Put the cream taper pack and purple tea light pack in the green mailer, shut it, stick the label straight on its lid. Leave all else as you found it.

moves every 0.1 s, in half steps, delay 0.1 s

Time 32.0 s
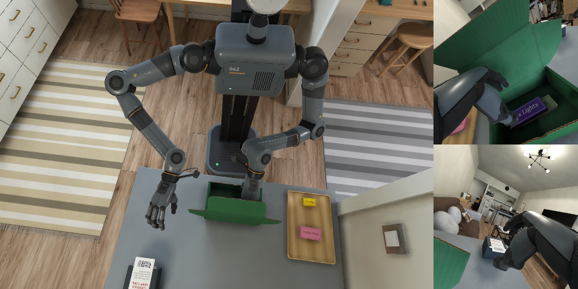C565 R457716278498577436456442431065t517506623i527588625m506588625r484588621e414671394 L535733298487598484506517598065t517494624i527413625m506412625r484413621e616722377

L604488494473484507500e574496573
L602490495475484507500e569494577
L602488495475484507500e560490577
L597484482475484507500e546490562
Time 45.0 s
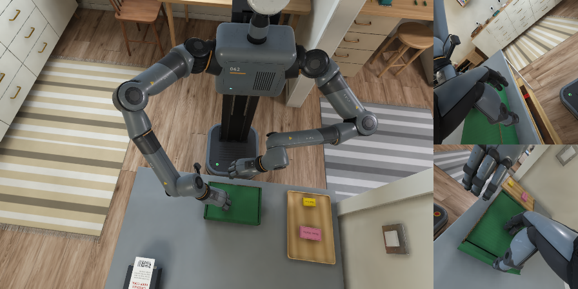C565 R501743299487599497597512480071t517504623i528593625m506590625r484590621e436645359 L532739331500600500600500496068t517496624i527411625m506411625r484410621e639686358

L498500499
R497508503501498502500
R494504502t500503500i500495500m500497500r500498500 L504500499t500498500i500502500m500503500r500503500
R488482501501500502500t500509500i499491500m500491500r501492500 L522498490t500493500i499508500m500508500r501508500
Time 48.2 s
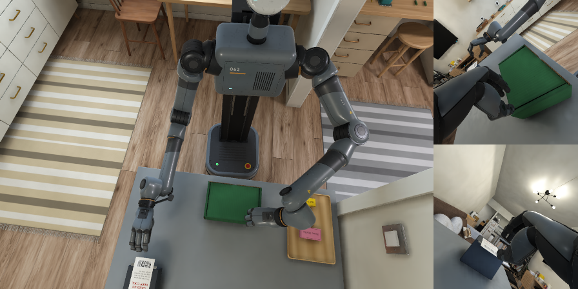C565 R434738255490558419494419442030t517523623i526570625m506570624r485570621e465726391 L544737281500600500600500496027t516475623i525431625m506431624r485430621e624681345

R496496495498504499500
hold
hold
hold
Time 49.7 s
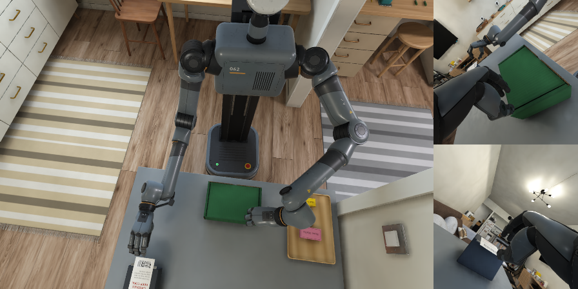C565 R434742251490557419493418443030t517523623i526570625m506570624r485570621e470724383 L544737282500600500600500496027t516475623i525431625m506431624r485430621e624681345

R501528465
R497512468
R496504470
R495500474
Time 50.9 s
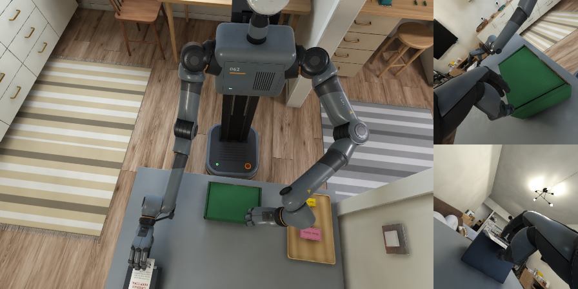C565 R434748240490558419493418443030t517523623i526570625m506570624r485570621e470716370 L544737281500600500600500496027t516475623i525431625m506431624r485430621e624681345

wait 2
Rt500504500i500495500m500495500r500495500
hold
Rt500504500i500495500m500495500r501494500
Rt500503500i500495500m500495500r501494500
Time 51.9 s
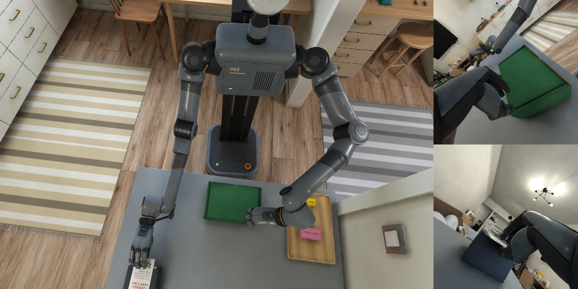C565 R433748240490557419493418443013t517530623i525560625m506560625r486559621e470715370 L544737281500600500600500496027t516475623i525431625m506431624r485430621e624681345

Rt500504500i499494500m500495500r501494500
Rt500504500i499495499m500495500
Rt500504500m500495500
Rt500504500i500499500
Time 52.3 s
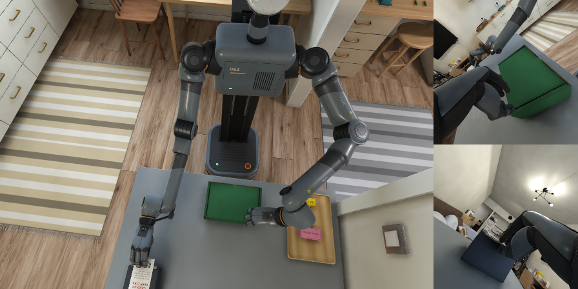C565 R433748240490557419493418443003t517534623i524553625m506554625r487552621e470715370 L544737281500600500600500496027t516475623i525431625m506431624r485430621e624681345

Rt500501500i500499500m500500499r500497499
Rt500504499i500496499m500499499r500496499
R500502500t501508497i499494497m500497498
Rt501509497r500499499
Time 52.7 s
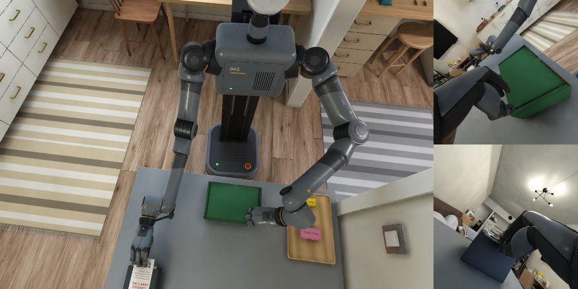C565 R433747241490557419493418443001t517535623i524552625m506553625r487550621e470716370 L544737281500600500600500496027t516475623i525431625m506431624r485430621e624681345

Rt501509497i499493497m500496498r500498499e507496494
hold
Rr500498499e512494491
Rm500497499
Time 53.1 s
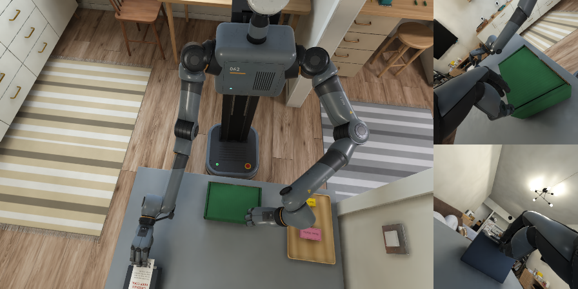C565 R433747240490557419493418443000t517537623i524552624m506552624r487550621e472715369 L544737281500600500600500496027t516475623i525431625m506431624r485430621e624681345

R500496500e511498495
R499476496 L500500500
R500456494
R500442492
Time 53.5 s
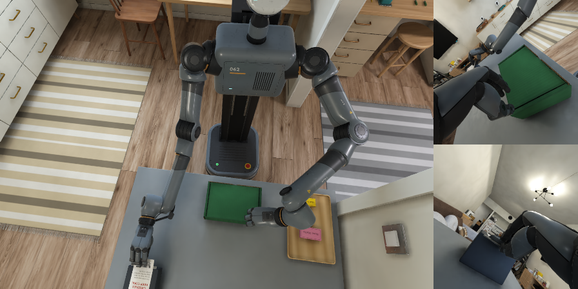C565 R433744240490558419493418443000t517538622i524551624m506551624r487549620e473715369 L544737281500600500600500496027t516475623i525431625m506431624r485430621e624681345

R500436494
R499432496i500495499m500497499
R506432507
R526432528
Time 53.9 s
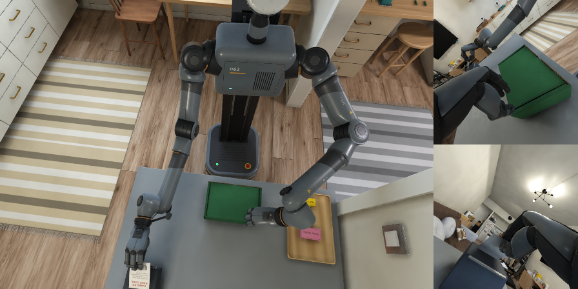C565 R433730239489558419493418443000t517538622i524550624m506551624r487549620e469717373 L544737281500600500600500496027t516475623i525431625m506431624r485430621e624681345

R552444546
R575468556
R589488561
R593496560
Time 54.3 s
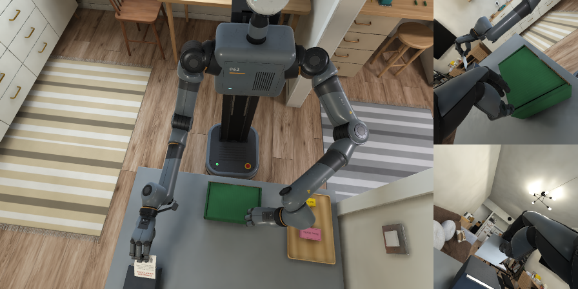C565 R445721249489557419492418443000t517538622i524550625m506551624r487549620e466726389 L544737282500600500600500496027t516475623i525431625m506431624r485430621e624681345

R591498558500498500500e513524563
R589498559e514520558
R587498559e513516556
R591500558e498512552
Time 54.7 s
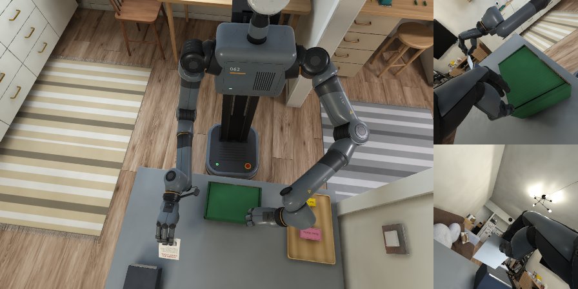C565 R466720262489557419493418443000t517538622i524550625m506551624r487549620e469731403 L544737281500600500600500496027t516475623i525431625m506431624r485430621e624681345

R591502558e484506546
R589506559e496506545
R589506559e498502538
R591508558e503502534
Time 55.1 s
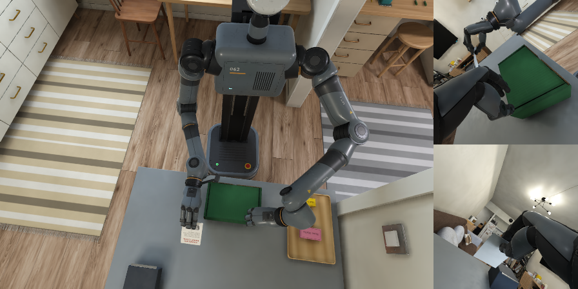C565 R485721275489557419492418443000t517538622i524550625m506551624r487549620e468732413 L544737281500600500600500496027t516475623i525431625m506431624r485430621e624681345

R591508558e506504529
R589508559e507502525
R589510559e515502523
R589510559e508502512
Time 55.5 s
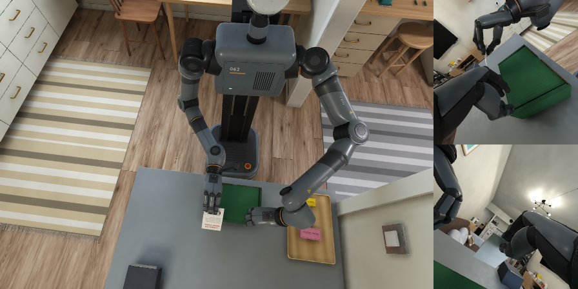C565 R505722288489557418493418444000t517538622i524550625m506551624r487549620e470733419 L544737281500600500600500496027t516475623i525431625m506431624r485430621e624681345

R581508553e506502507
R563506541e509500504
R543504528502500499500e504500499
R520502513
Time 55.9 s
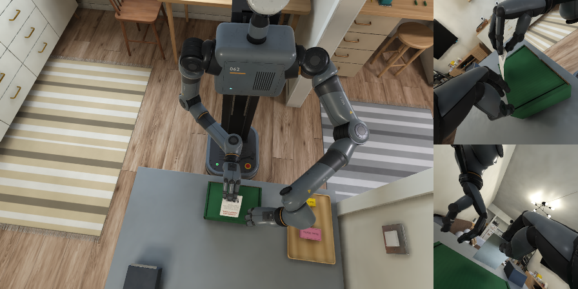C565 R521723299489557418493418444000t517538622i524550625m506551624r487549620e471733420 L544737281500600500600500496027t516475623i525431625m506431624r485430621e624681345

hold
hold
hold
R494510493498500494500 L488498508
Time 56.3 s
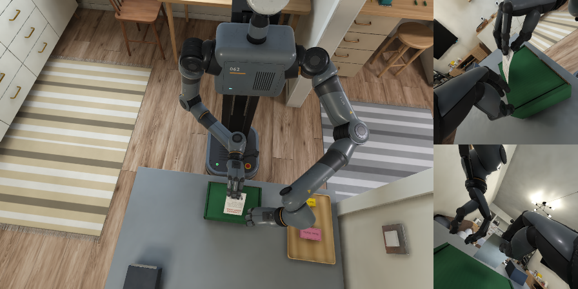C565 R523724300489557419492418443000t517538622i524550625m506551624r487549620e471733419 L544737281500600500600500496027t516475623i525431625m506431624r485430621e624681345

R491520488499500490500 L477498515
R493524496500500492500 L480498510
R499524511
R502528522
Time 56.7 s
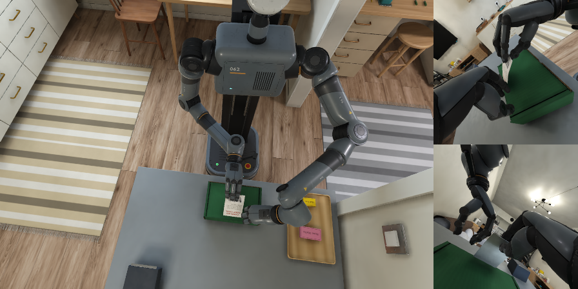C565 R521728299492557418488418444000t517538622i524550625m506551624r487549620e470733420 L541737283500600500600500496027t516475623i525431625m506431624r485430621e623681345

R505532528 L501500502
R503536526 L501500502e502494499
R501534518 Le502494499
R501520510
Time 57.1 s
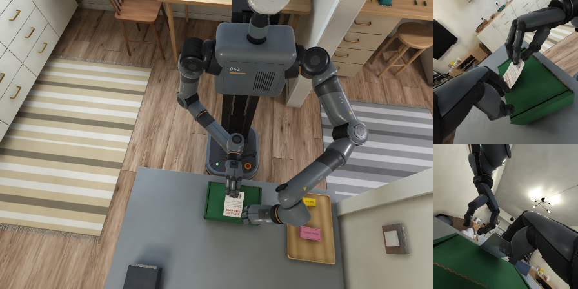C565 R522735304492557418488418444000t517538622i524550625m506551624r487549620e467732423 L541737283500600500600500496027t516475623i525431625m506431624r485430621e623681345

Rt502507498i500494497
hold
hold
hold
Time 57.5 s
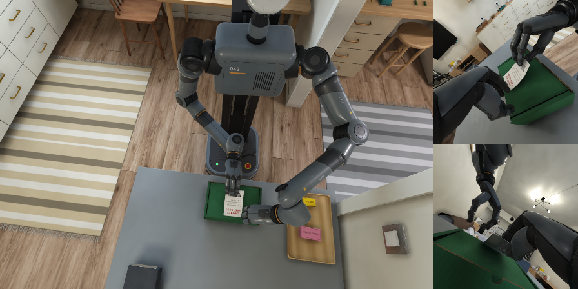C565 R522736305492557418488418444000t517537623i524550624m506551624r487549620e467732423 L541737283500600500600500496027t516475623i525431625m506431624r485430621e623681345

R500500500500502500500 L479502506499500498500
R500502500500504500500 L457504510500500494500
R500506500500504500500 L444504513500500492500
R499508502500504500500 L444506513500500494500
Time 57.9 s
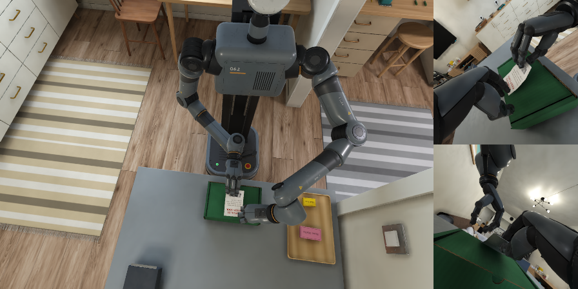C565 R522737305491557418487418444000t517537623i524550624m506551624r487549620e468732423 L535737285503600500600497496027t516475623i525431625m506431624r485430621e618681343

R501512502 L452514513498500494500
R501516504 L463522510499500496500
R501516502 L481530505499500498500
R501516502 L494532502
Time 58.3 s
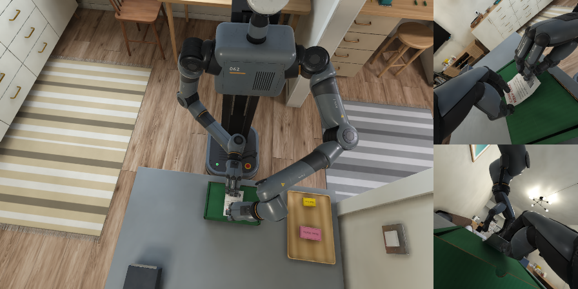C565 R522740306490557419486418444000t517537623i524550624m506551624r487549620e468732423 L526741287507600500600493496027t516475623i525431625m506431624r485430621e612683341

L500528500
R500504500 L500522500
L504520499
L504518499i500498501
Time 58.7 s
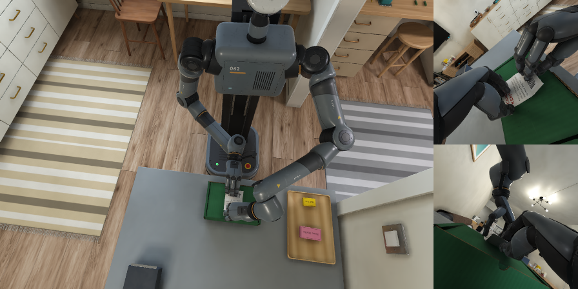C565 R522741306490557418486418444000t517537623i524550624m506551624r487549620e468732423 L525745287506600499600494496026t516475623i525433624m506432624r485430621e611684341

Li500497501
Lm500498501
Li500496501
Ri500495498m500496498 Li500495501
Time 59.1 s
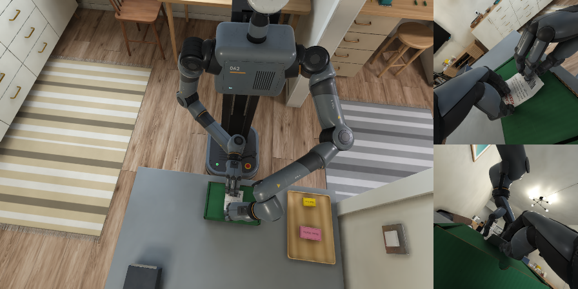C565 R522741306490557418487418444000t517537623i524550624m506551624r487549620e468732423 L525745287505600499600494496026t516475623i525433624m506432624r485430621e612684341

R499500496
R498502494 Li500495501m500497501
Li500494502m500497502
hold
